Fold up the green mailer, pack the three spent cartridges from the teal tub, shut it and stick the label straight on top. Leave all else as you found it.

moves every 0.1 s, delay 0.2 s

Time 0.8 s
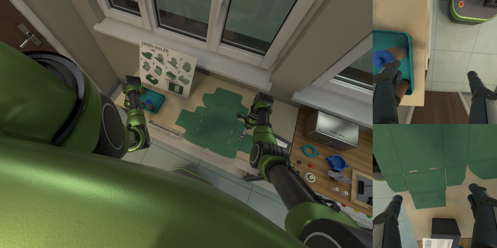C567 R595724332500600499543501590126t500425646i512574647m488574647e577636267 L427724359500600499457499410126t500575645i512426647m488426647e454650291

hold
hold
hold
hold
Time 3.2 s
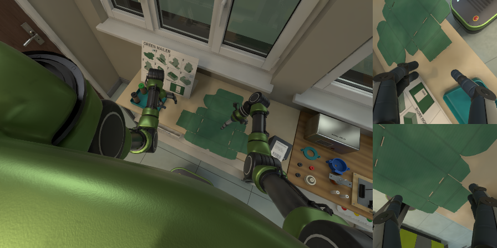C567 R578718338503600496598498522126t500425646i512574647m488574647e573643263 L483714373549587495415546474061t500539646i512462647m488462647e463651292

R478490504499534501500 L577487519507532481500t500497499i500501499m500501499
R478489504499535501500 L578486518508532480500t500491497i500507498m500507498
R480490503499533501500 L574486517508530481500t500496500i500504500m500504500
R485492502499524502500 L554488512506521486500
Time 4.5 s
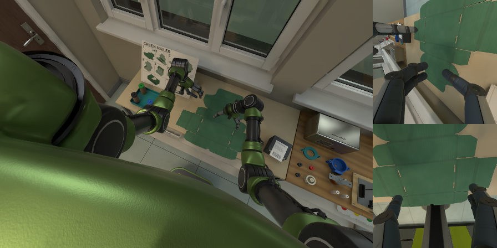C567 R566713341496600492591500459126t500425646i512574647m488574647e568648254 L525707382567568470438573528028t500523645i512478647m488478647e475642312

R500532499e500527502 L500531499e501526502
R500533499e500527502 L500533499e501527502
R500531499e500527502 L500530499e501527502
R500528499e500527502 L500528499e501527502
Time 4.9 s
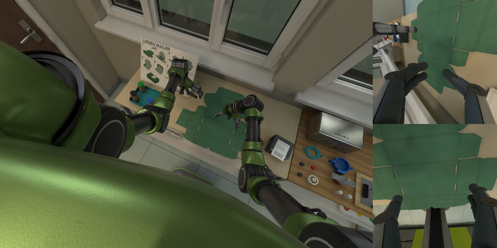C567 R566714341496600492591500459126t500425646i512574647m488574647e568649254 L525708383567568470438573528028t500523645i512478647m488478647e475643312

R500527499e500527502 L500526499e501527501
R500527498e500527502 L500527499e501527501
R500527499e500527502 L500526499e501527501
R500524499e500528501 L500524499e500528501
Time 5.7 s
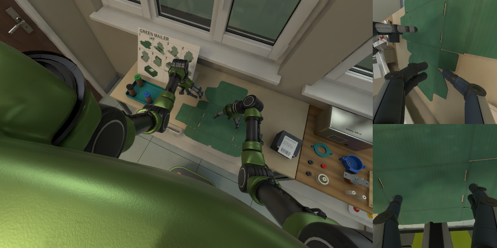C567 R566714341496600492591500459126t500425646i512574647m488574647e568647254 L525707383567568470438573528028t500523645i512478647m488478647e475642312

hold
hold
hold
R498509499 L499507499
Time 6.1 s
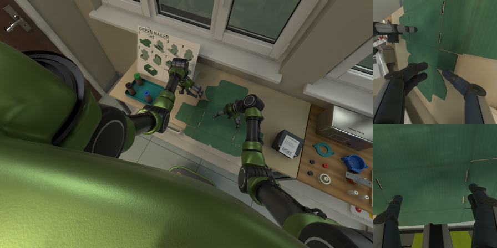C567 R566713341496600492591500459126t500425646i512574647m488574647e568648254 L525706383567568470438573528028t500523645i512478647m488478647e475642312

R496519500 L498514499
R496527499 L497520499
R498529499500500499500 L497520499
R499525499 L497515500
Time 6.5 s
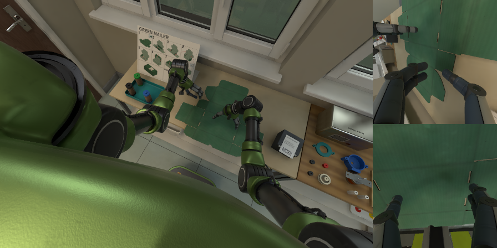C567 R566716341496600492591500459126t500425646i512574647m488574647e568647254 L524709383567568470438573528028t500523645i512478647m488478647e475642312

R500519499
hold
hold
hold
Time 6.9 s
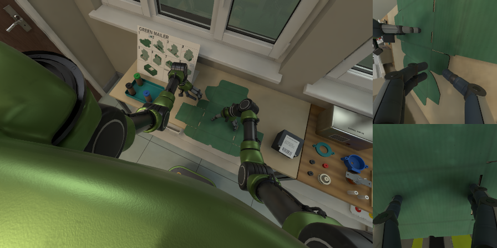C567 R565723342497600492591499459126t500425645i512575646m488574647e568647256 L524714383567568470438573528028t500523645i512478647m488478647e475641314

L501500500
hold
Ri500498501
hold
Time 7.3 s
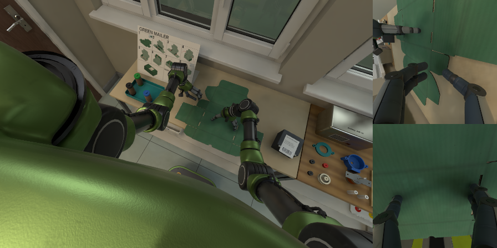C567 R565724342497600492591499459126t500425645i512575646m488574647e568647257 L524714383567568470438573528028t500523645i512478647m488478647e475641315

hold
hold
L501499499
Ri500497501
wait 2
L501506499
Ri500497502 L501512498
L502518498
Ri500496502 L503519497
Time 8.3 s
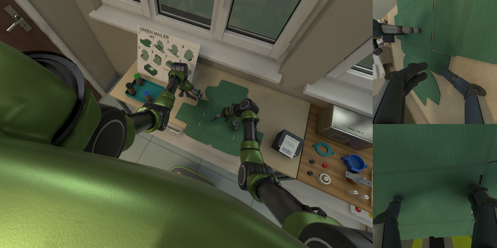C567 R565723342497600492591499459126t500425645i512575646m488574647e568647257 L524715383567568470438573528028t500523645i512478647m488478647e475641315

L507514497
L510506496
L510494496501500501500
L508485496
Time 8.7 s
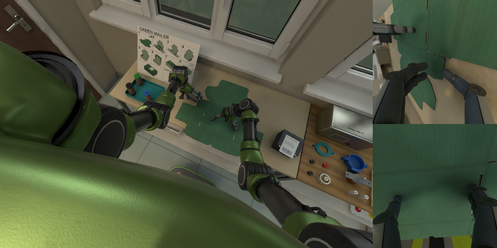C567 R566723342498600492591499459126t500425645i512575647m488574647e568647257 L525720382567568470438573528028t500523645i512478647m488478647e476640316

L507479496501500501500
L508477495501500501500
Ri500495501 L511477494t500497500
L514478493500500501500t500496499
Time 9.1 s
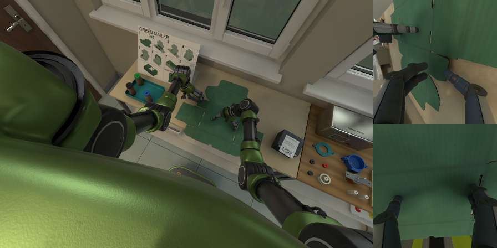C567 R566723342498600492591499459126t500425645i512575647m488574647e568647257 L527717381566569470437572529030t500525646i512478647m488478647e477641314

Ri500495502 L517481491500500501500
L520484490500500501500t500495499
L528490486501500502500
Ri500494502 L535496483501500502500t500498500
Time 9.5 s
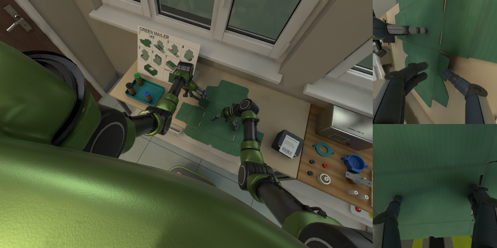C567 R566724342497600492591499459126t500425645i512575646m488574647e569647257 L531710380565571471436571529030t500525645i512478647m488478647e478642311

L542505480501501503500t500501501
L544514479501501503500t500507503
Ri500494503 L541523480501500504500t500512505
L535530483501500504500t500518507
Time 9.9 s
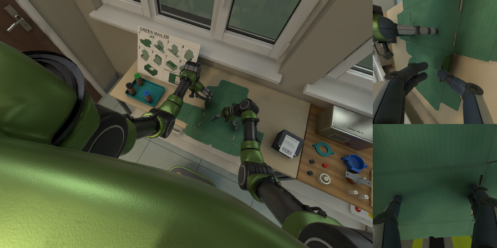C567 R566724343497600493591499459126t500425645i512575646m488574647e569647257 L540706376563573472434569530017t500512641i512478647m488478647e481643309

Rt500501501 L526533487501500503500t500517505
R500506498 L518529491501500502500t500510502
Ri500494502 L510521494
Rt500502501 L503508497t500503500
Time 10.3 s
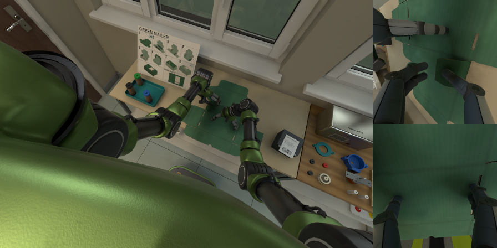C567 R565723342498600492591499459126t500424645i512574647m488574647e568647257 L551714371559576473431565531029t500524647i512478647m488478647e487642308

L494489501500500499500t500504501
L485470505498500497500
Rt500501500 L475451510498499496500t500503501
L468443509499497495500
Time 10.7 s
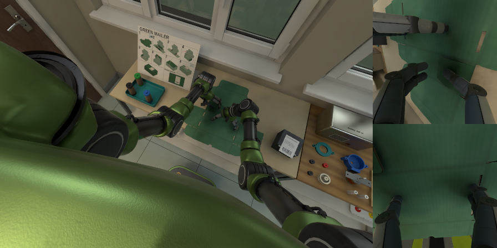C567 R566723343497600493591499459126t500425646i512575646m488574647e569647257 L553718370559577474430564532030t500525646i512478647m488478647e488641309

Rt500502500 L458458493502485495500t500497499
R499506496 L451479474506472494500t500495499
R495506487 L446500456508461493500
R489506475500501501500t500502501i500493503 L445511446510456493500
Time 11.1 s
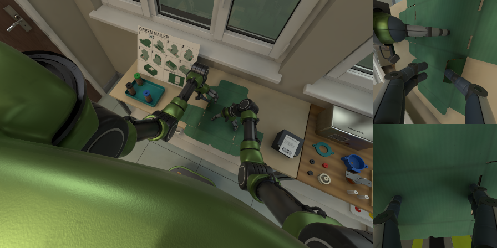C567 R565723342498600492591499459126t500424645i512575646m488574647e568647257 L544702372563574476432567529033t500528647i512478647m488478647e481645304

R484506464 L445516442510454493500
R481506457 L445517440511453493500
R481506456499501501500i500492503 L445517439510453493500
R482506459 L445517440510454493500
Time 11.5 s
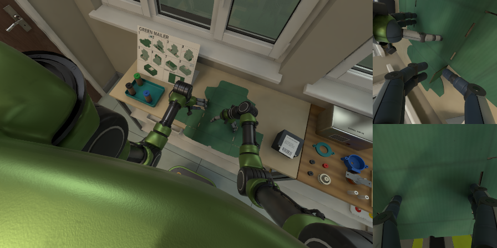C567 R563723337498600493591499458126t500424645i512575646m488574647e567649250 L527704358570570514429571504029t500524646i512478647m488478647e464654271

R488506471t500503502i500491503 L446517442509456492500
R494506484 L447517445508459492500
Rt500504502 L448516449507462491500
L452514455506467491500
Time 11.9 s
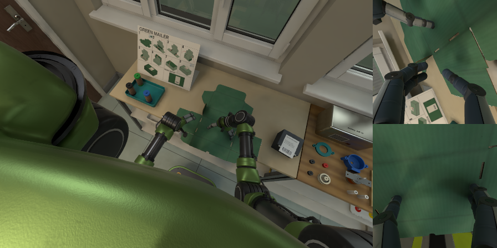C567 R558724327498600493590499457126t500424645i512575647m488574647e564652239 L510710341557561555440577478029t500523646i512478647m488478647e446649240

L465509468505477493500
hold
Rt500505502 L493501494501495498500
hold
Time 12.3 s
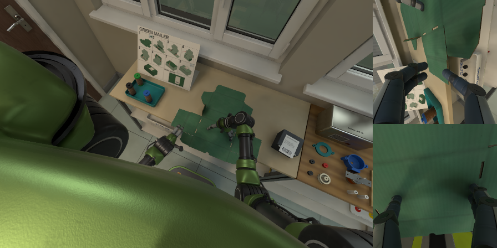C567 R558723326498600493590499457126t500424645i512574646m488574647e564653238 L493714325536551578460584464029t500523646i512478647m488478647e427638229

hold
hold
Ri500491503
R499505496t500505502 L500500499
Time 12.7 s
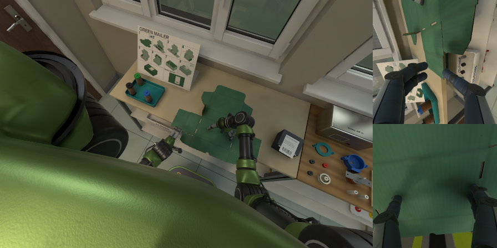C567 R558723326498600493590499457126t500424645i512575646m488574647e564653238 L492714325535550579462585463029t500523646i512478647m488478647e426637228

R500497496 L496500496500502500500
R500491498 L493500493500503500500
R505491506499498501500t500505502 L493500494500503500500
R509496516499497500500
R509506516500497500500t500498499i500504499
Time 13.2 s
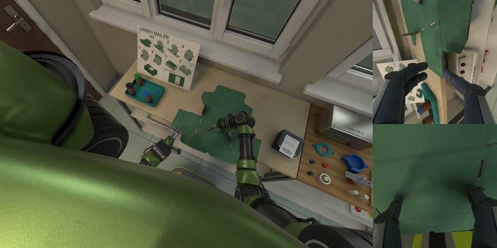C567 R558722325497600492590499457126t500428647i512568648m488574647e564653238 L491715323536551578461584463029t500523646i512478647m488478647e427637226

R505512509t500496498i500507498 L500500499
R497512492500501500500
R492508479500503500500i500504498
R492507478t500498499
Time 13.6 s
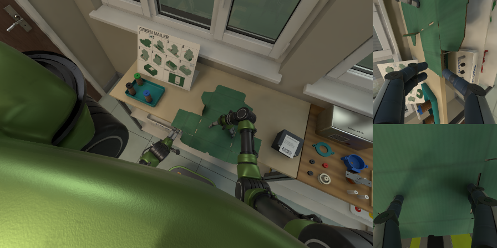C567 R560723330498600492591499460126t500426646i512573647m488574647e565651243 L490715323537551578461585464029t500523646i512478647m488478647e427636224

R495506485
R498505494499501501500t500501501
Ri500498501
hold
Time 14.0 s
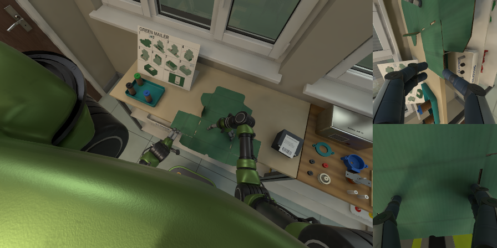C567 R558724326497600493590499457126t500423645i512576645m488574647e564652239 L490715323537550578460585464029t500523646i512478647m488478647e427636225

Ri500497502
Rt500502501
Ri500496502
L504510500500498500500t500507500i500492500m500492500
Ri500495502 L511527500500494500500t500508500
L523534497500493500500i500493500m500493500
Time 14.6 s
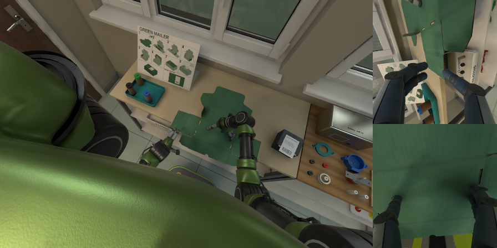C567 R558724326497600493590500457126t500424645i512576646m488575646e565652239 L490715323537550578461585464029t500524646i512478647m488478647e427636225

Ri500494502m500499500 L536525490
Rm500499501 L539501487498497501500
Rt500503501 L534476487495498503500
Ri500493503 L529461490492498504500
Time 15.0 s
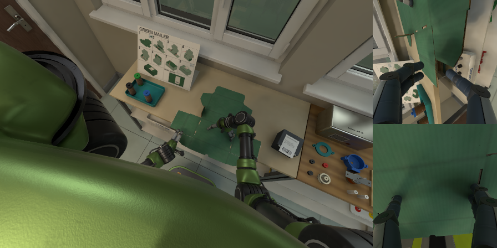C567 R558724326497600493590500457126t500424645i512576646m488574646e565652239 L496723322532550580463585462044t500531646i512470647m488470647e423640239

Rm500498500 L530456490490498505500
Ri500492503 L537464488489498506500t500500499
Ri500492503 L545477485488498506500
Rt500503501i500491503 L547494484488497506500t500499499
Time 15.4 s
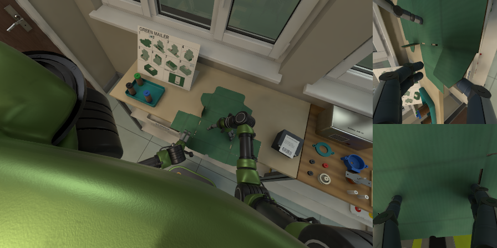C567 R558724326497600492590500457126t500424645i512576646m488574647e565652239 L506714319529557577461580455045t500532646i512470647m488470647e422643250

L545511485489497506500
Ri500491504 L536523488490498505500
Ri500490504 L525531492492499504500
Rt500504502 L510519496
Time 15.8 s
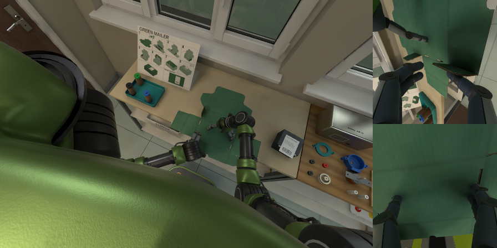C567 R558724326497600492590499457126t500424645i512576646m488573646e564652239 L520710314522568570457571445045t500532645i512470647m488470647e433649259

Ri500490504 L495493501501500499500
Ri500489504m500500501 L481467505505501497500t500501501
L469451510509502495500
L457454515510502495500
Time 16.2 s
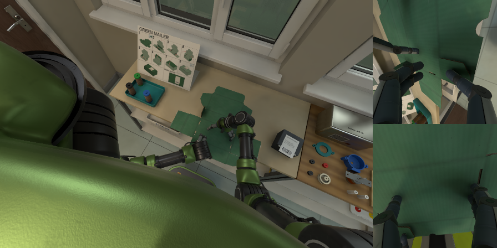C567 R558724326497600492590499457126t500424645i512576646m488573646e564652239 L525716312519573566455566440044t500530645i512470647m488470647e440651262

Rt500505502i500489504 L444468520511502494500
Ri500488504 L439490523511502494500
L441511524511502495500
Rm500500499 L452529521511503495500
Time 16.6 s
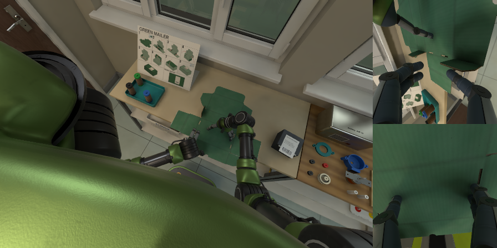C567 R558724326497600492590499457126t500424645i512576646m488574647e564652239 L513703316525565572458574447045t500532646i512470647m488470647e427646255

Ri500488504 L465541518509503496500
Ri500487504 L476549515508504496500
Rt500505502 L482552515507504497500
L489542518506503498500
